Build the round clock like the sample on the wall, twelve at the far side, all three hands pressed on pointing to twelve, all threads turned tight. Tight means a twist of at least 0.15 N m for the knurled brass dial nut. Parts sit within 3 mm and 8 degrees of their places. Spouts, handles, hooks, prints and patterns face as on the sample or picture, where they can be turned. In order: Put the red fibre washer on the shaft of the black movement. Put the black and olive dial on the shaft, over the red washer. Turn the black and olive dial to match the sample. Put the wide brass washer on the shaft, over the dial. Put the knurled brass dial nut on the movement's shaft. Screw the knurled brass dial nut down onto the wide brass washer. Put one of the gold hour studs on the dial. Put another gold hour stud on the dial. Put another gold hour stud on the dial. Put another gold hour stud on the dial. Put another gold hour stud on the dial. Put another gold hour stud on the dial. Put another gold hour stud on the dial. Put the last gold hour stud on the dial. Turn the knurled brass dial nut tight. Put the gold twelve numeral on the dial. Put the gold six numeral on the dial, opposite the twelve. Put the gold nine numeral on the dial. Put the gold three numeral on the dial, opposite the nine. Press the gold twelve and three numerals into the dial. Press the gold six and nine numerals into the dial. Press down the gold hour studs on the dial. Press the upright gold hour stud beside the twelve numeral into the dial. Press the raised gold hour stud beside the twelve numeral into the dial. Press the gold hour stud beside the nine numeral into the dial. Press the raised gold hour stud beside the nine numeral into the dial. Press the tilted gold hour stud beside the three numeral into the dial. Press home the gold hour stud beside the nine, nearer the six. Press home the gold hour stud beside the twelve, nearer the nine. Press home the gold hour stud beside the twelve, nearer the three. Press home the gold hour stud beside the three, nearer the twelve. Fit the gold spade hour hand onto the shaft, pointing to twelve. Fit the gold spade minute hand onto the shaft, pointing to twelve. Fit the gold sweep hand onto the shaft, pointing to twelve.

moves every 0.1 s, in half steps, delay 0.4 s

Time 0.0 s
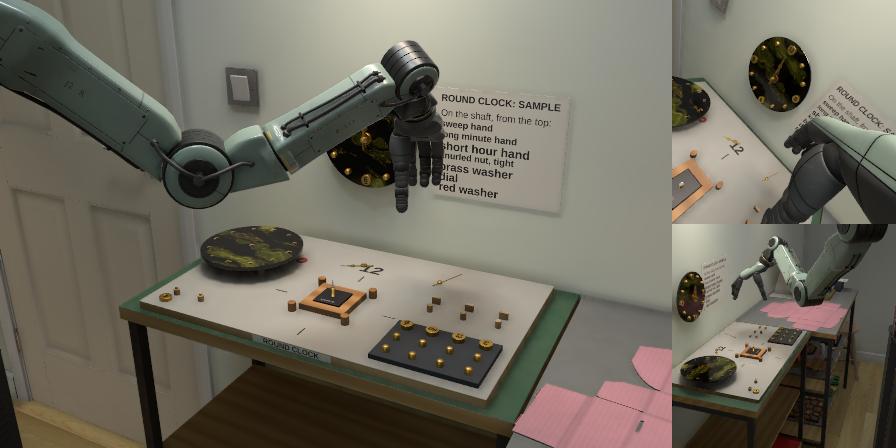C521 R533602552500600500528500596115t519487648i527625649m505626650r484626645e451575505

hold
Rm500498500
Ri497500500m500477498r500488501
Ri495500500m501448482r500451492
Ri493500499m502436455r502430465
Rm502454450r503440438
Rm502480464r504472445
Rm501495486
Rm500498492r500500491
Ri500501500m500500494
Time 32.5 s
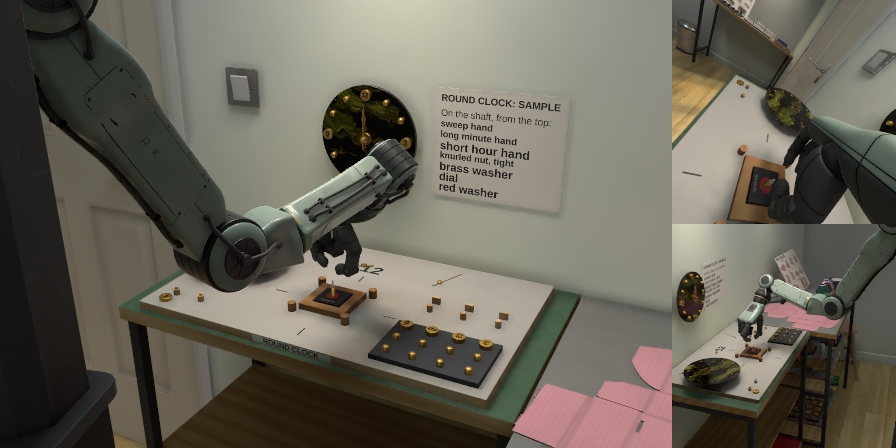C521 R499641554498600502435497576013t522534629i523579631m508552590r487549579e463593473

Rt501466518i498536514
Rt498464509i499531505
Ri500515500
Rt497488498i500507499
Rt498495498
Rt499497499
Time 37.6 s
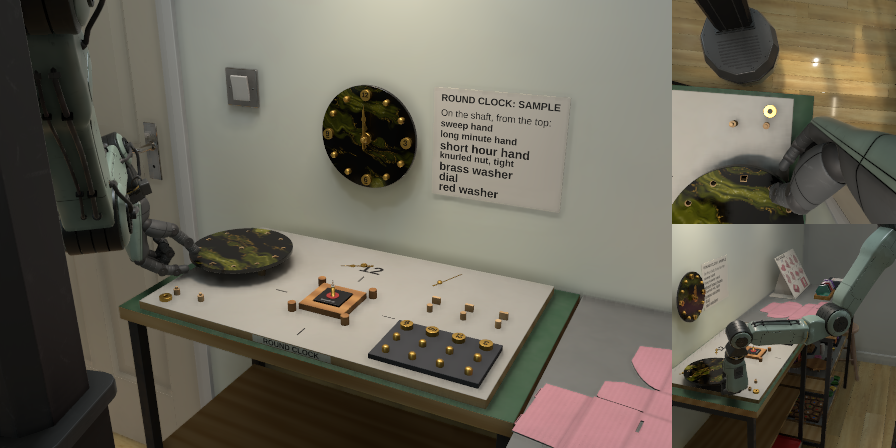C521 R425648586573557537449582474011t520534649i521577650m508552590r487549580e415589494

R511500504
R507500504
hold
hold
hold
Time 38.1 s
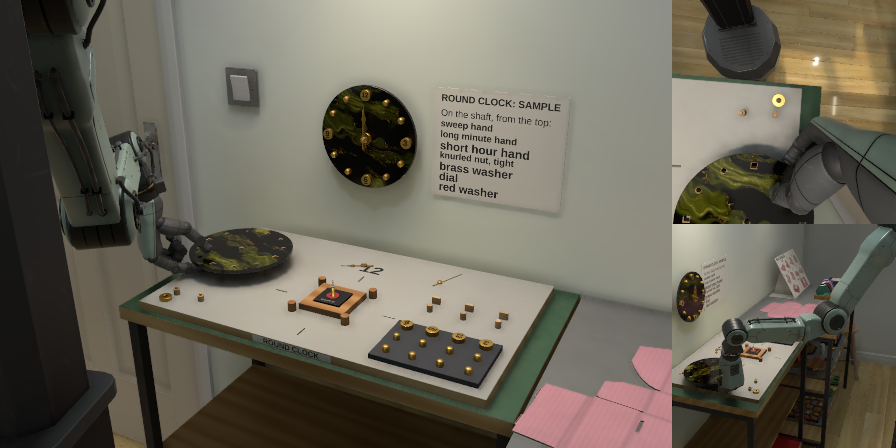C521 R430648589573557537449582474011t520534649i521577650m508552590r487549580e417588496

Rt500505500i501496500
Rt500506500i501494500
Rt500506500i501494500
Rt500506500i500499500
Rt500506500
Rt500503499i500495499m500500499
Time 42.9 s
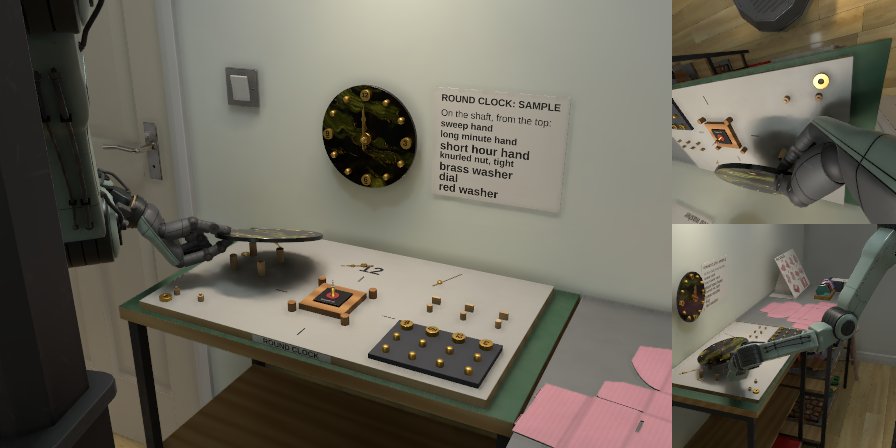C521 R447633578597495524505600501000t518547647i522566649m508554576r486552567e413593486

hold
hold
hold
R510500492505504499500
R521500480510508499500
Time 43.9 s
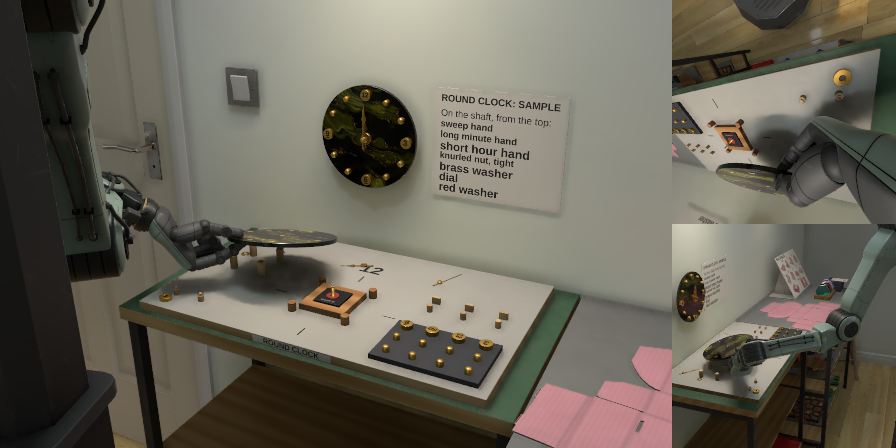C521 R454633572598493518506600506000t519547647i523566649m508554576r486552567e416596481

R544504461517516498500
R544508456512510500500
R544510456505506499500
R537518461
R527522470501500498500
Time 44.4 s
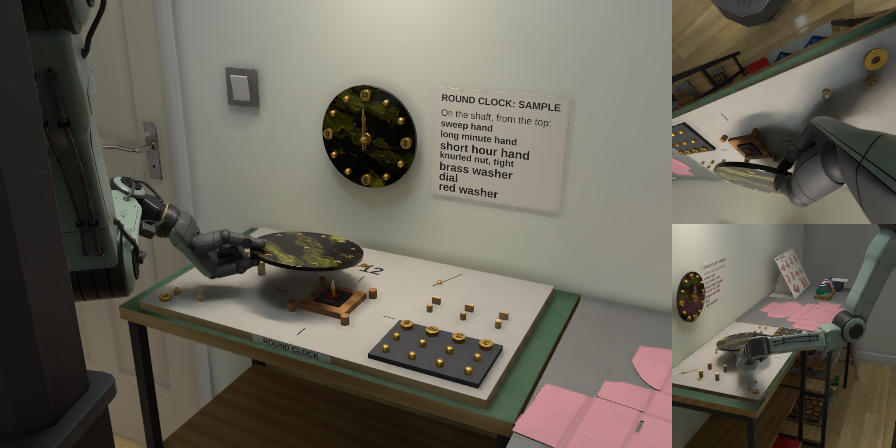C521 R466634561600493502507598520000t519547648i522566649m508554576r486552567e421600473

R513522482
R503518495
hold
hold
hold
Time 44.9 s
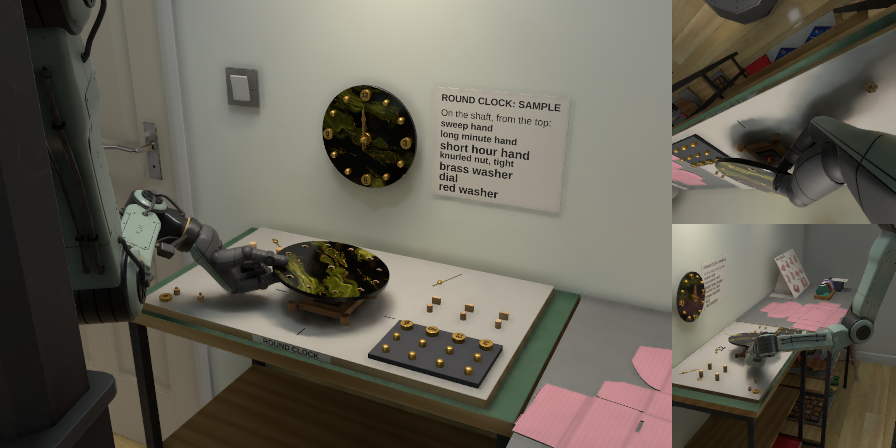C521 R476639551600493497507597524000t520547648i522566649m508554576r486552567e425603464

hold
R499500502
R500502504
R499504506
R499506506
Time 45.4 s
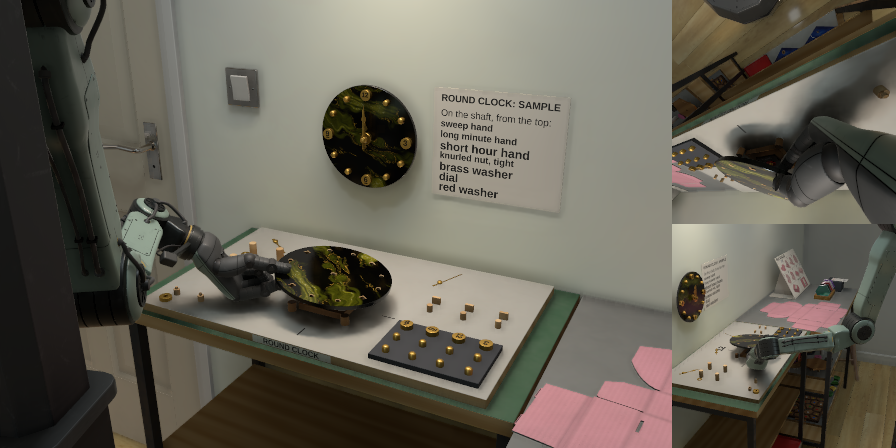C521 R476640550600493498507597524000t520546648i522566649m508554576r486552567e425602465

R498508503499500502500
R499508502500500504500
R500508500501500505500
R502506501500500507500
R503504499500500507500
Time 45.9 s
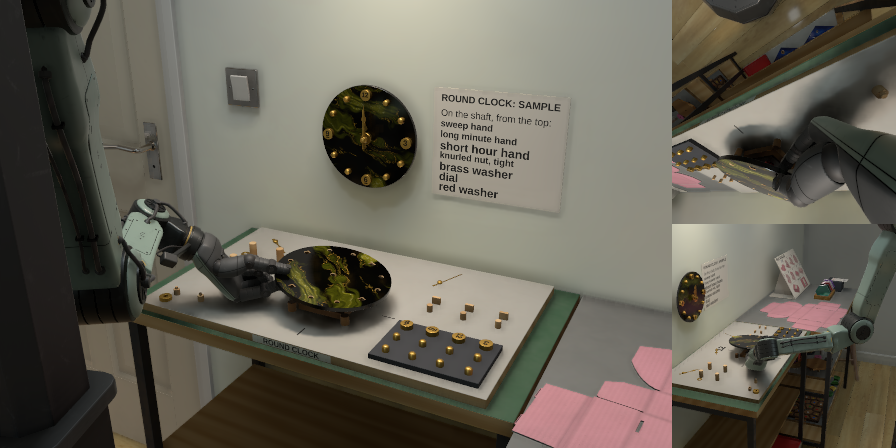C521 R476642552600493497507597524000t520546648i522566649m508554576r486552567e424602466

R501504498500500504500
R499504497499500502500
R500500500499500502500
hold
hold
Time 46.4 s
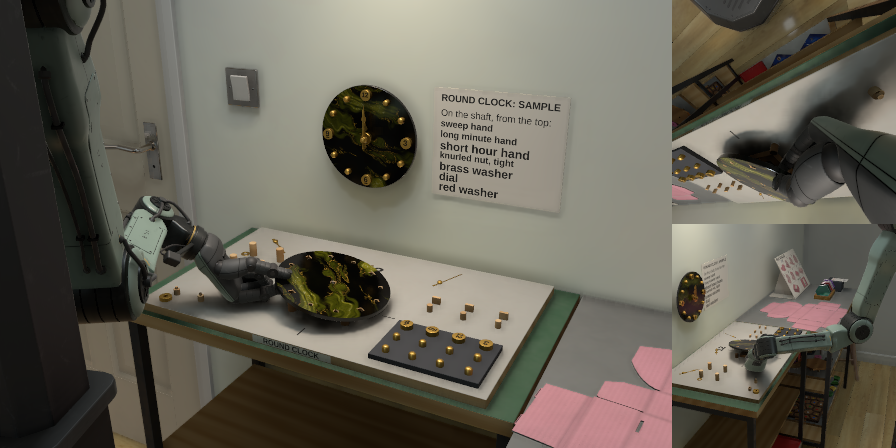C521 R476644552600501497500597524000t521546648i522566649m508554576r486552567e425602466

hold
R501500503t508531486i506471486m500500499
R500500504t506524490i504478490r500501499
R501498503499498502500t506517494i503485494
R500498500494498506500t505513496i501488496
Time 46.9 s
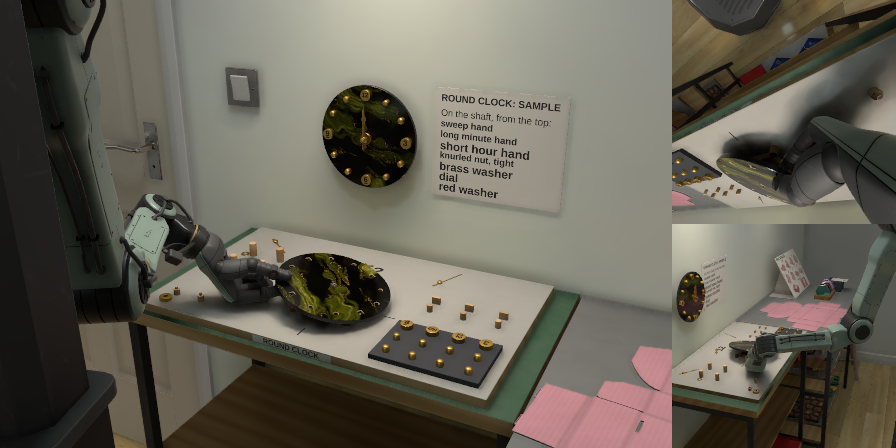C521 R476645552600502497498597523000t521546648i522566649m508554576r486552567e425602466

R501498498489498510500t503511496i499489496
R500498500486496512500t503509497i500491497r500499500
R500500500485494514500t503507498i501493498
R501500498485496514500t502506498
R503498499485496514500t501505498i501494498r500500501
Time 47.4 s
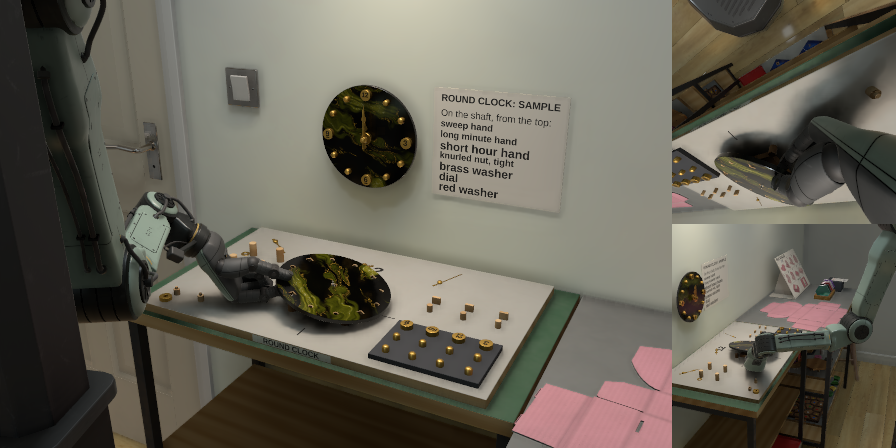C521 R476645553600505498495598520000t522546648i523567650m508554575r486553567e425602467

R503498499485496514500t500505499
R503500499488496516500t500504499
R503502499492498518500i501494498m500500501
R503502499495500520500
R503502499499500522500t499503499
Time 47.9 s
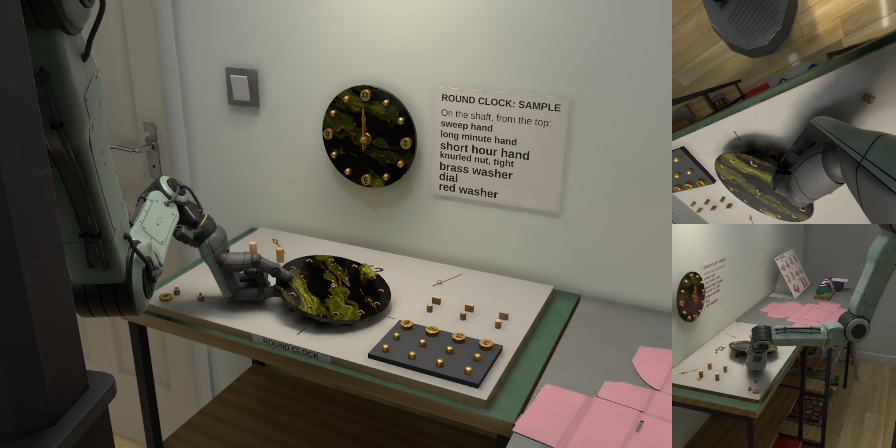C521 R476645553598519501481598505000t523546648i522568650m508554575r486552567e427601470

R503504499500500521500
R504504500500500521500m500500501r500499501
R504504500500500523500
R502504501500500523500
R503506499500502521500
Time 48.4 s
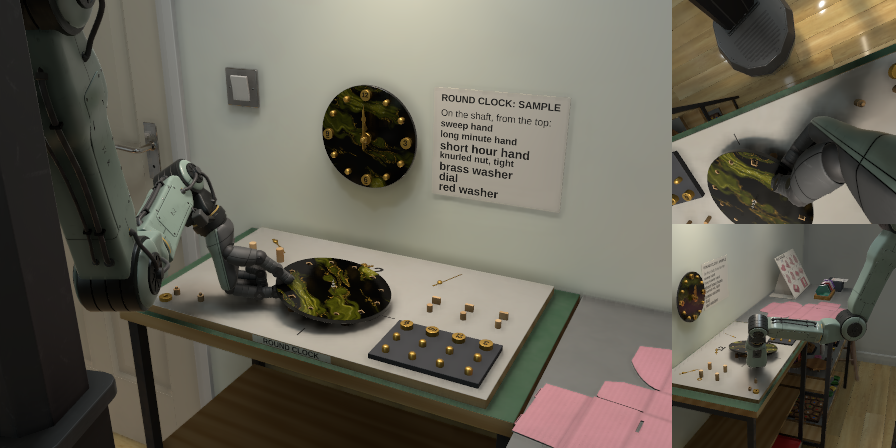C521 R476646552593537502463593499000t523546648i522568650m508554576r486552568e429601471

R503508499501502519500
R503508499499500513500
R502508501499500509500
R503506499500500504500
R503506499
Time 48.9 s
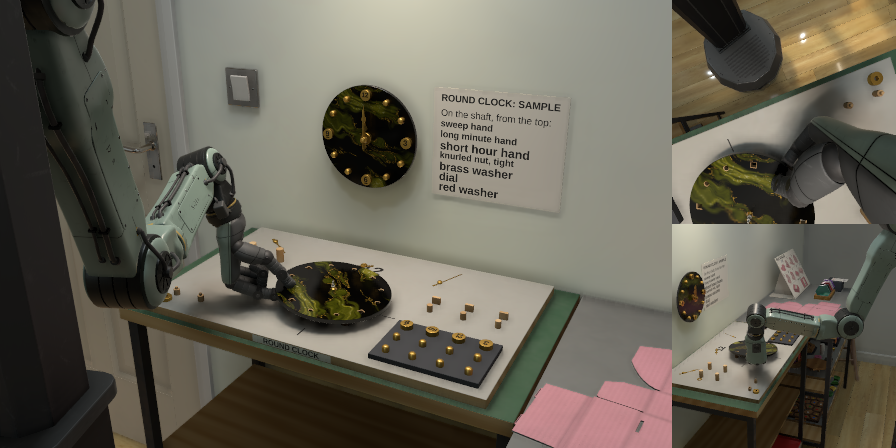C521 R476648552584554501446584500000t522545648i522569650m508554577r486551568e432600473

hold
hold
hold
R503500499t499502499i500496499
R503498499t499500500i500499500
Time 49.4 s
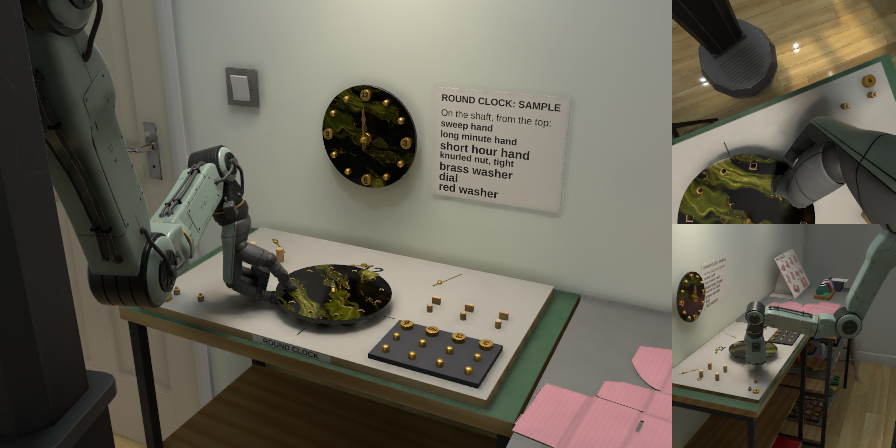C521 R476650553581558501442581499000t522544648i522570650m508554577r486551568e433600473

Rt500499500i500501500
R503498499
R498498499t500499500i500500499
R494498499t500498500
R488500497t500495500i499504499m500500501
R482500499t499495500i499505500m500498504r500498505
R477500500m500499504r500498507
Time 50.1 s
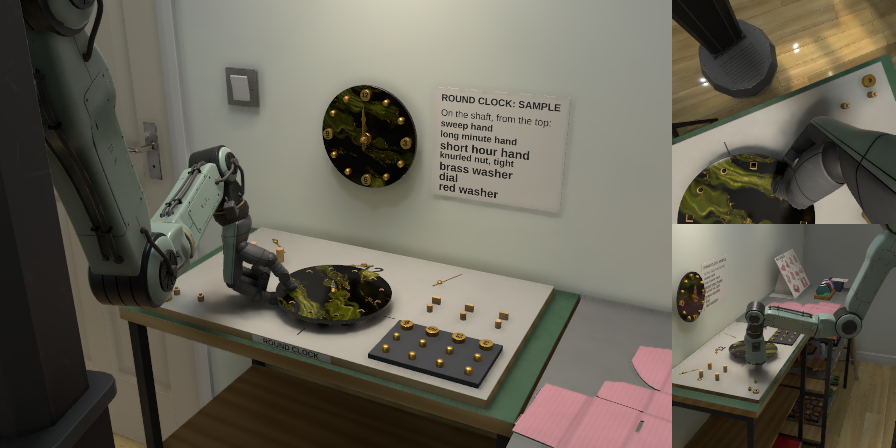C521 R476650553581558501442581499002t521543648i521573651m508554577r486551568e433600473

R475498499i500501500m500497506r500498508
R475498499t499499500m500500508r500499506
R478496499i500498500r500500504
R482488499
R487476499m500501502
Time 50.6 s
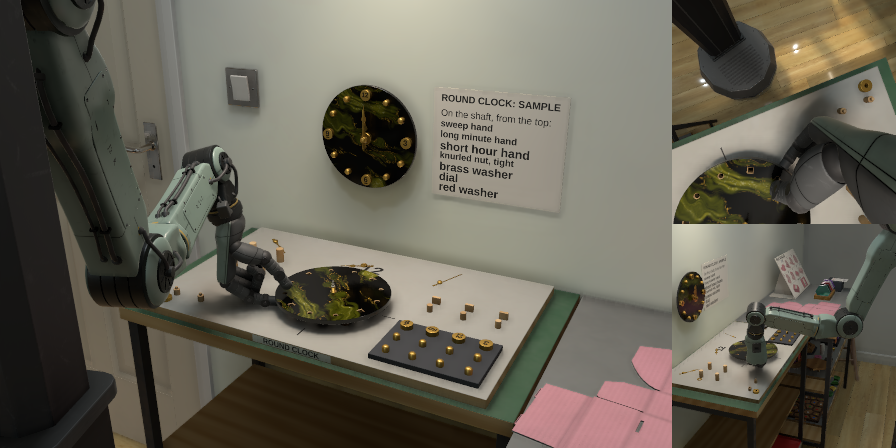C521 R471650552581558501442581499009t520537648i520578650m508552581r486549574e431600472

R490460501
R495450501r500500501
R498466499
hold
hold
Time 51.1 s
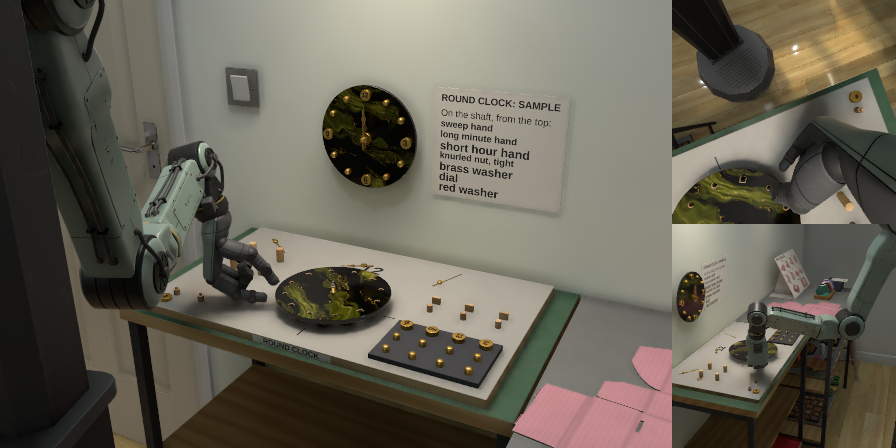C521 R466644552581559502441581499009t520537648i521576650m508552589r486549579e430600472

hold
R511494502500502507500t500498500i500502499
R524488503503504515500t500494500i500505499
R536488502503506523500t500491500i499508500
R541492501502508529500t500490500i499510500
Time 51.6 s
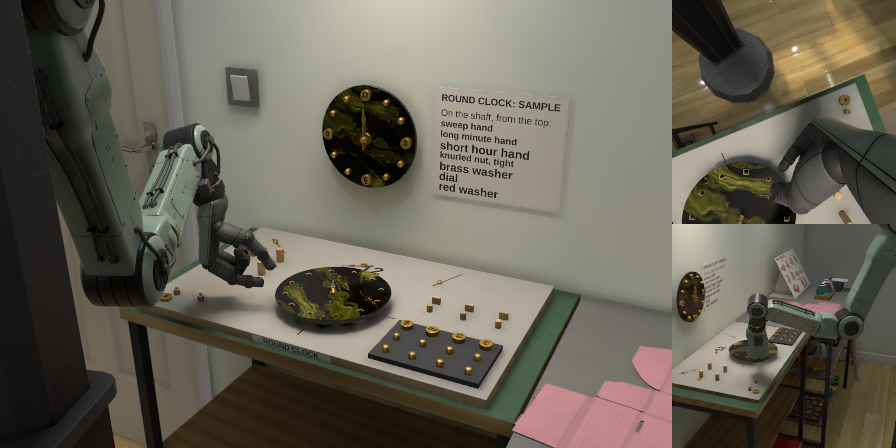C521 R466640552581559501441581499009t520537648i521576650m508553589r486549580e430600473

R545494503502508532500t500489500i499511500
R545496503504508533500t500489500i499511500
R545496503504508533500t500488500i500511500
R546496501504510533500t500490500i500510500
R546498501504510533500i500506500
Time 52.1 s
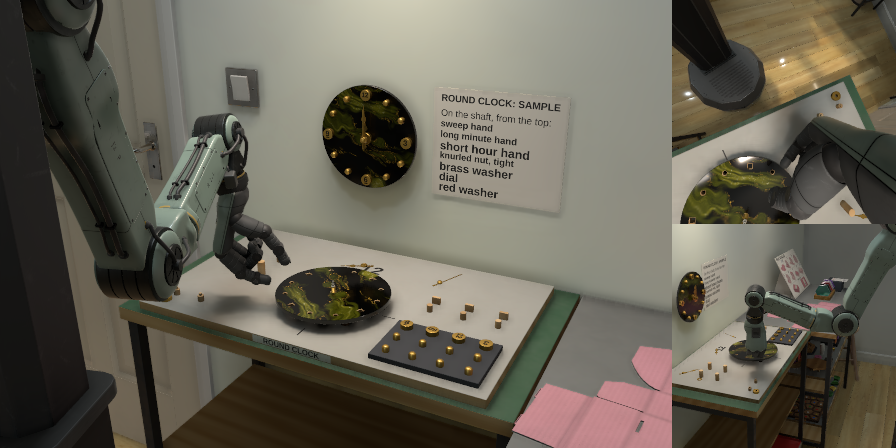C521 R473638552568573499427568504023t520527648i520586650m508553589r486549580e438598477

R546498501504508533500
R546498501503508534500
R546498501503508534500
R546500501504508533500
R544502500505510531500
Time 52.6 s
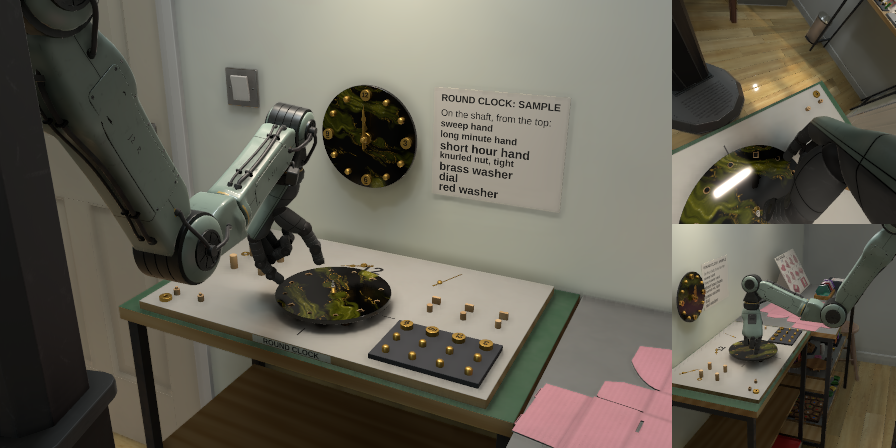C521 R484638553542591497410542513045t519512648i519600650m508553589r486549580e451593482

R539510500504508528500
R534518501505506524500
R521522500503504515500
R507518500501502510500
R500510500
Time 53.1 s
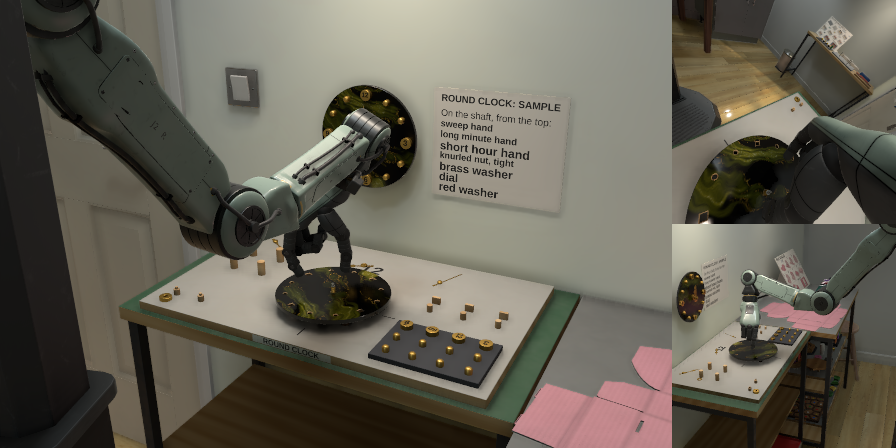C521 R495639553512599499403512522046t520512648i519600650m508553589r486549580e467585486

hold
R498500499
hold
R500502500
R499510502
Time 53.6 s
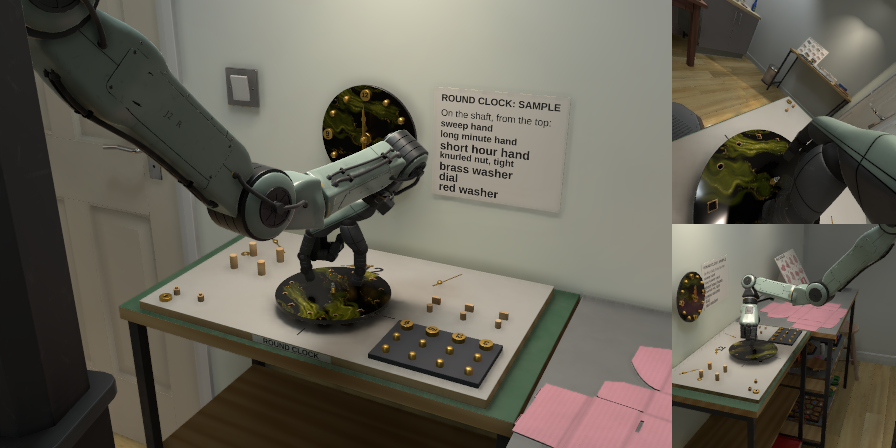C521 R499643553500600500403500524046t520512648i519600650m508553589r486549580e472581488

R499516502
R500516500
R500514500
R500512500
R500508500500504500500
